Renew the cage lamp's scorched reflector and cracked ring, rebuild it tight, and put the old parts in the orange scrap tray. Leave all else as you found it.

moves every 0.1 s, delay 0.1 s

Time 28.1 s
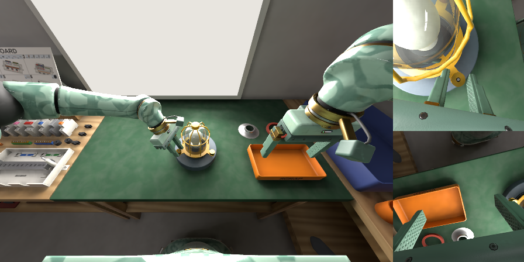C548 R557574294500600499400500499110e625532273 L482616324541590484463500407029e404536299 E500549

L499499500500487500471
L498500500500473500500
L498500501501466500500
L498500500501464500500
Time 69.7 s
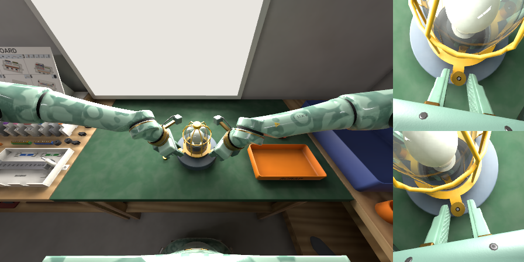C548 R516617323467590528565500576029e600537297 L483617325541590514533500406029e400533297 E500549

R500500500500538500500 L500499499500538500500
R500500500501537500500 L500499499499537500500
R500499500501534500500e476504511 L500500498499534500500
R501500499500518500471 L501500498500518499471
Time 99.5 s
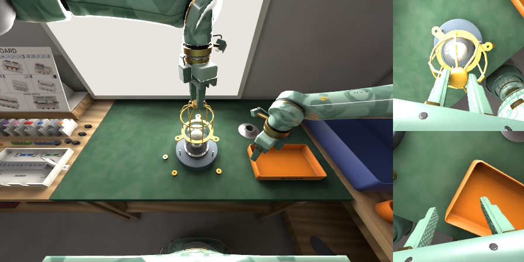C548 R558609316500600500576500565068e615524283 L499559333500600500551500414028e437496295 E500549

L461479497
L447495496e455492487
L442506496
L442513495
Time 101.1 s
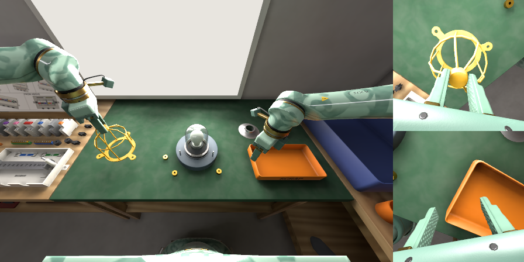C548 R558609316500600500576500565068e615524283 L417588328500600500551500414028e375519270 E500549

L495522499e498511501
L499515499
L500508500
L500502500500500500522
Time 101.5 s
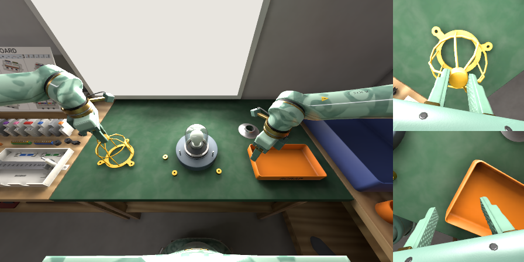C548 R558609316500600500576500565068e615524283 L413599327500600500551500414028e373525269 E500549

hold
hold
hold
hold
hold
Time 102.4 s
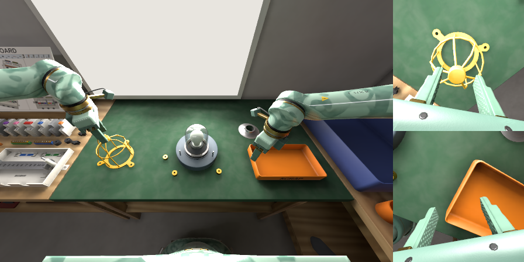C548 R558609316500600500576500565068e615524283 L415594328500600501550501413050e374524269 E500549

L547484504500513500540
L553487504499517500540
L555489503499520500528
L556491503500522499500e535488529
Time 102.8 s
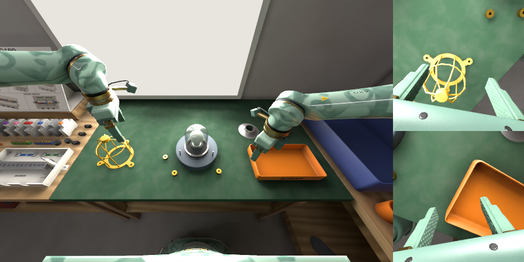C548 R558609316500600500576500565068e615524283 L439587329499600500526500403110e386517283 E500549

L556493503500523499500
L556494503500524499500
L556496504500524499500
L557497504501524499500
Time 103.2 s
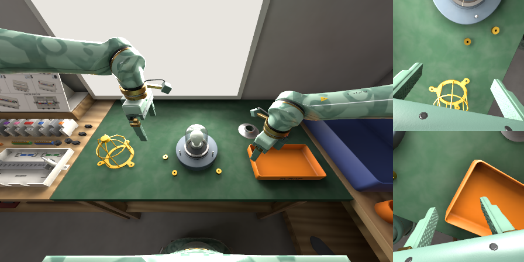C548 R558609316500600500576500565068e615524283 L461585331500600500494500400110e399514292 E500549

L557499503501523500500
L555500503500520500500
L554503504500517499500
L550506504500514499500
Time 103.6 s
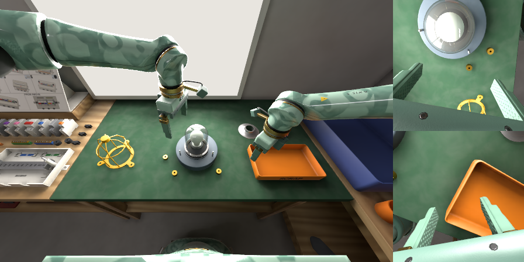C548 R558609316500600500576500565068e615524283 L485585332499600500462499407110e420514301 E500549

L538510503501509499500
L523512502501505499500
L509508501
L502502500
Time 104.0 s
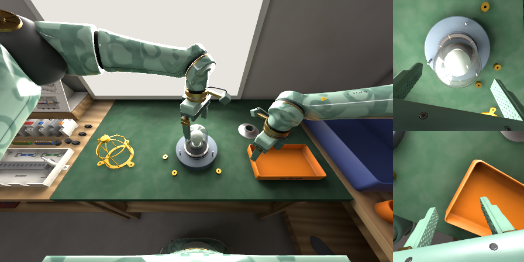C548 R558609316500600500576500565068e615524283 L500590333500600500451499413110e435518305 E500549

hold
hold
L499512501
L498524501
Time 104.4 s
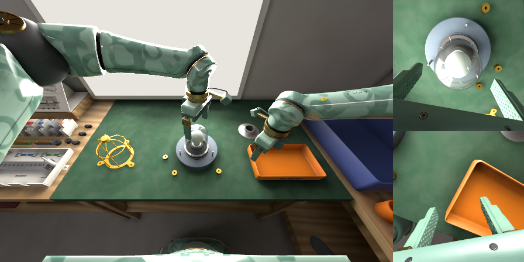C548 R558609316500600500576500565068e615524283 L500590333500600500451500413110e436518305 E500549

L499530500
L499531500
L499528500
L500523500
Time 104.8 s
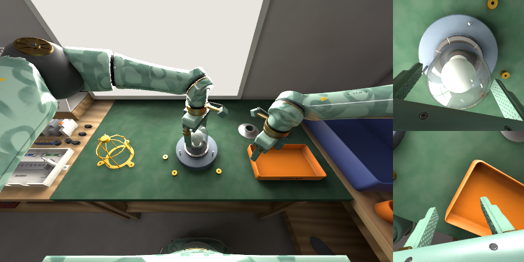C548 R558609316500600500576500565068e615524283 L500604334500600500451500413110e436526306 E500549

L500513499
hold
hold
hold
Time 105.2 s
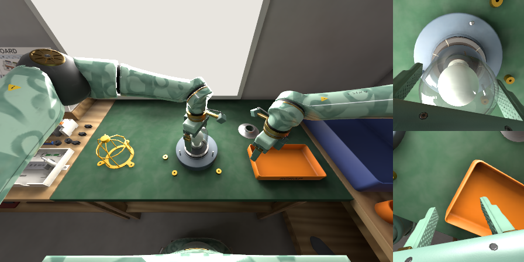C548 R558609316500600500576500565068e615524283 L500609334500600500451500413110e437530307 E500549

L500499500500500500494
hold
hold
L500500499500500500494
hold
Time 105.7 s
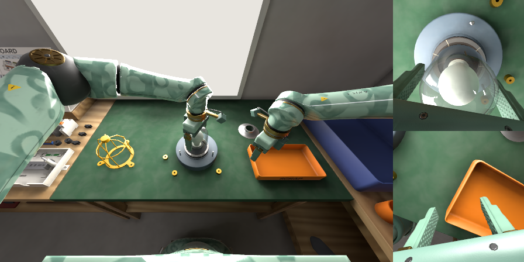C548 R558609316500600500576500565068e615524283 L500608334500600500451500413098e437530307 E500549

L500500500500500500494
L500499500
L500499500500500500494
hold
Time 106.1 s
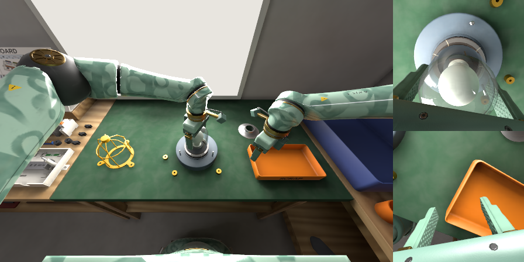C548 R558609316500600500576500565068e615524283 L500609334500600500451500413093e437530307 E500549

hold
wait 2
L500485499
L500470499
L500458499
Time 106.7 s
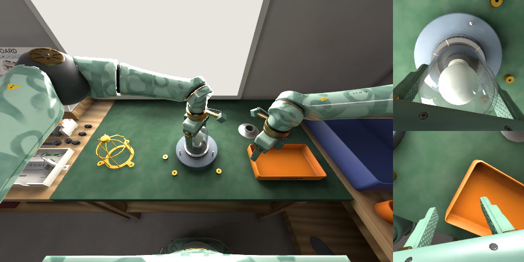C549 R558609316500600500576500565068e615524283 L500606334500600500451500413092e437528307 E500549

L500452499
L499450500
L495453502
L480465507
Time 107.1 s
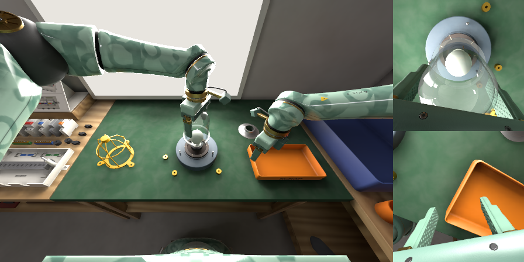C548 R558609316500600500576500565068e615524283 L499584334500600500451500413092e435514303 E500549

L463480512
L451498515
L446511518
L447521517
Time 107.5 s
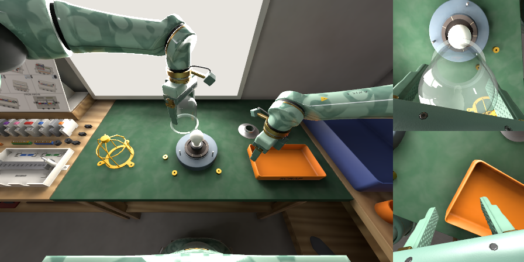C548 R558609316500600500576500565068e615524283 L485578339500600500451500413092e424512301 E500549

L449528516
L453534515
L458539514
L464545511
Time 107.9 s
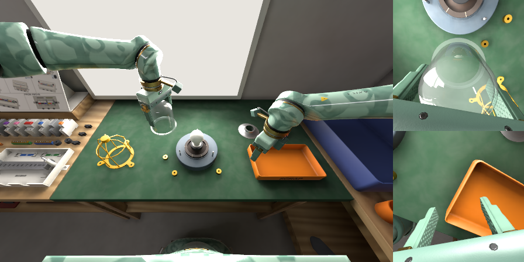C548 R558609316500600500576500565068e615524283 L461592347500600500451500413092e408522299 E500549

L471548509
L482542505
L492534502
L498525500
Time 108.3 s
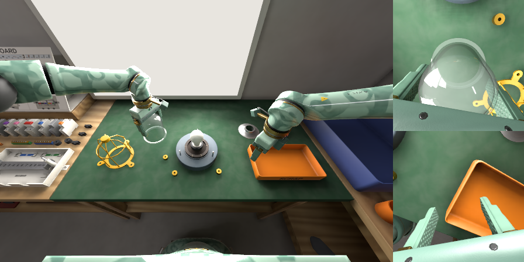C548 R558609316500600500576500565068e615524283 L450611350500600500451500413092e406531299 E500549

L500515500
L501506499
L501502499500501500518
hold
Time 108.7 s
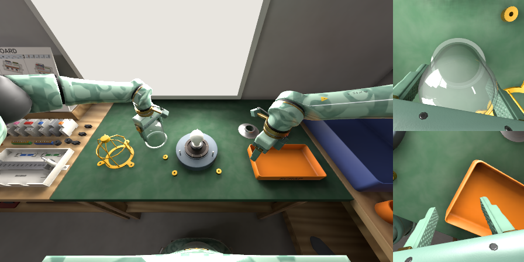C548 R558609316500600500576500565068e615524283 L450619351500600500451500413092e406536300 E500549

L500499499500500500500
hold
hold
hold
L500487499
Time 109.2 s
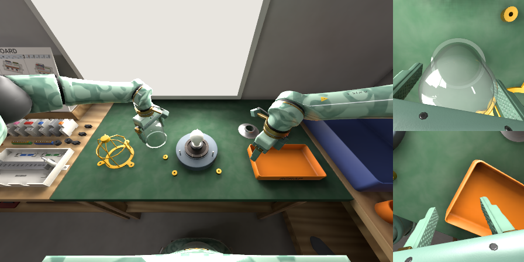C548 R558609316500600500576500565068e615524283 L450619351500600500451500413110e406536300 E500549

L500474500
L500464500
L501461499
L506463497500502500500
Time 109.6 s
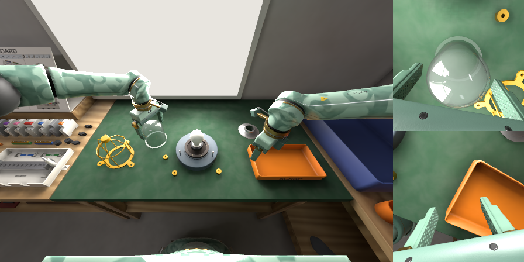C548 R558609316500600500576500565068e615524283 L450609351500600500451500413110e405530299 E500549

L514468495500506500500
L529474490500514500500
L542479486500521500460
L549484483500528500460
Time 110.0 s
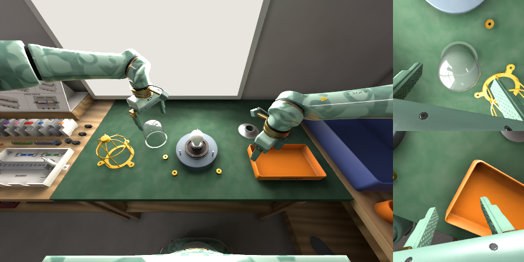C548 R558609316500600500576500565068e615524283 L457595349500600501441501419110e407522299 E500549

L552489482500532500460
L552493482499533500500
L551496482499532500500
L550501483500529500500
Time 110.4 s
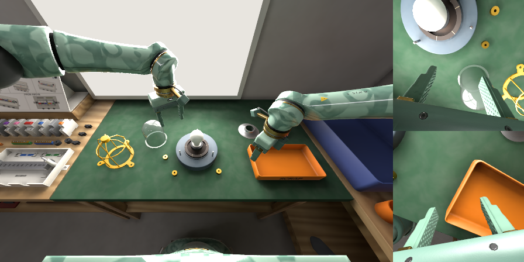C548 R558609316500600500576500565068e615524283 L479590341500600500411500454069e420518302 E500549

L546506484500523500500
L533510488500514499500
L519513493500508499500
L508509497
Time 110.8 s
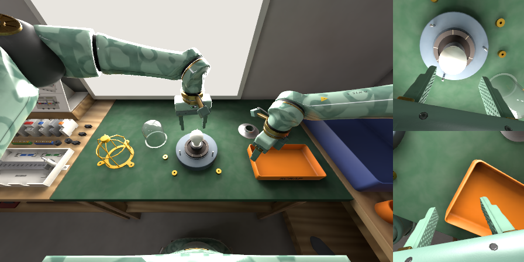C548 R558609316500600500576500565068e615524283 L499593334500600500401500489069e435520305 E500549

hold
hold
hold
L499508499
L499516498
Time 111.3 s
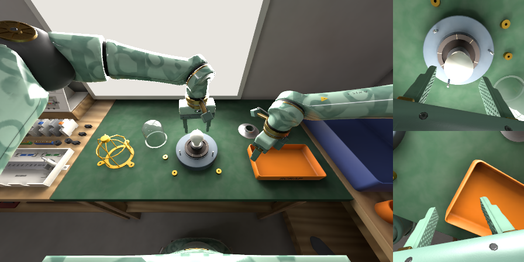C548 R558609316500600500576500565068e615524283 L500595334500600500400500490069e436521305 E500549

L500519499
L500516500
L500515499
L500513499
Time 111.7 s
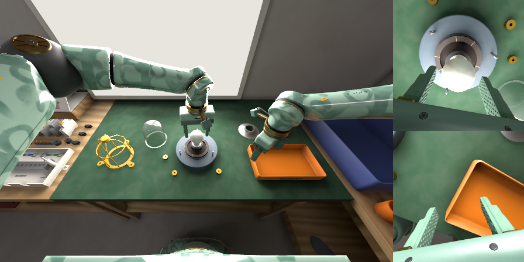C548 R558609316500600500576500565068e615524283 L500602334500600500400500490069e436525306 E500549

L499508500
L499502500500501500477
hold
hold
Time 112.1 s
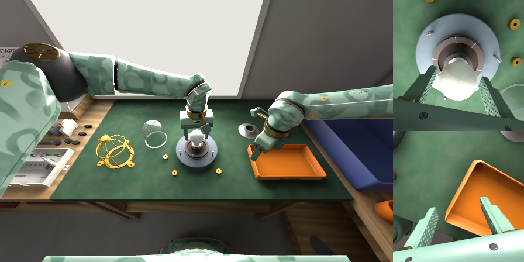C548 R558609316500600500576500565068e615524283 L500606334500600500400500491061e437528307 E500549

hold
L500499499501496500500
L500499499501477500500
L499499499500456500500
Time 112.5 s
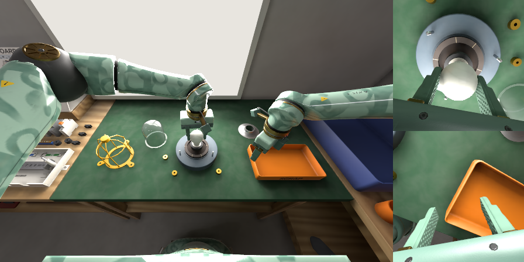C548 R558609316500600500576500565068e615524283 L500606334500600500401500489053e437527307 E500549

L499499499500446500500
L499499499500445500500
L499499499500445500500
L499499499500446500500
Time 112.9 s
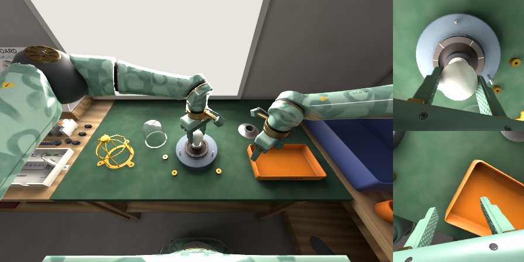C548 R558609316500600500576500565068e615524283 L500606334500600500442500418053e436529307 E500549

L499499499500446500500
L499499499500445500500
L499499499501446500500
L499499499501446500500e498500500
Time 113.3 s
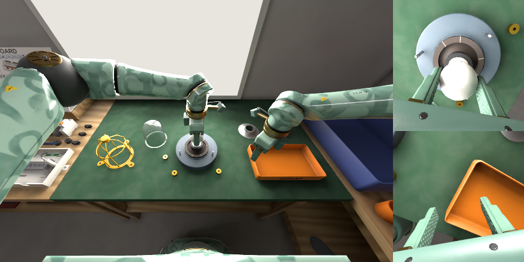C548 R558609316500600500576500565068e615524283 L500606334500600500511500401053e436531307 E500549

L499499499501446500500
L499499499501446500500
L499500499501446501500
L499500499500446501500
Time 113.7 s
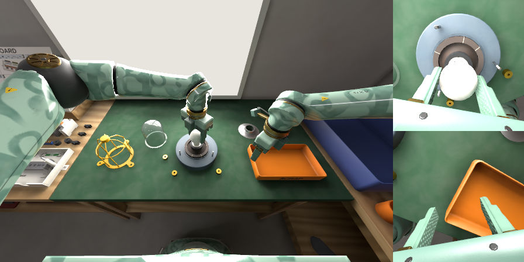C548 R558609316500600500576500565068e615524283 L500605333501600500581499441053e435532307 E500549

L499500499500445501500
L499500499500446501500
L499500499500446501500
L499500499500446501500
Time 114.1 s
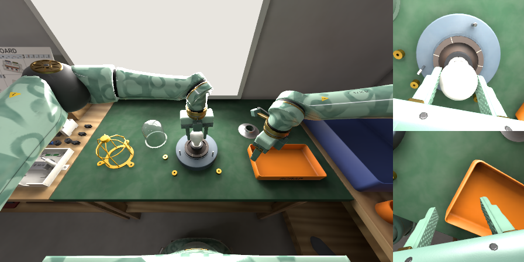C548 R558609316500600500576500565068e615524283 L500605334501600500596499530053e434535307 E500549

L499500499500446501500
L500500499500446501500
L500500498500445500500
L500500498500446500500
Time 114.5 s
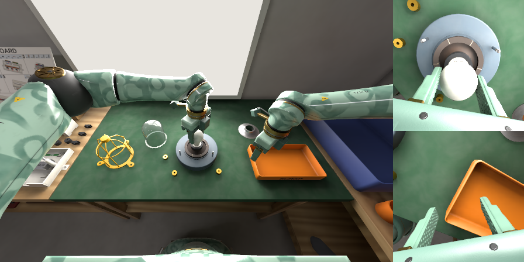C548 R558609316500600500576500565068e615524283 L500605334500600501542499591053e433538307 E500549

L500500498500446500500
L500500498500449500500
L500500499500469500500
L500500499500490499515
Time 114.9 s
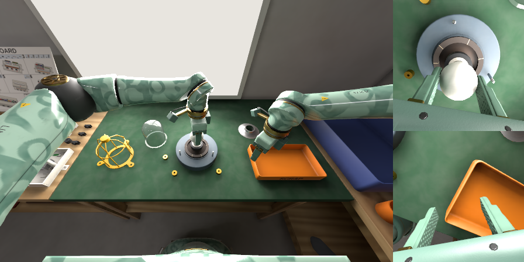C548 R558609316500600500576500565068e615524283 L500605333499600500474500596053e433541307 E500549

hold
L500500499500500500500
hold
L500499499500504500500
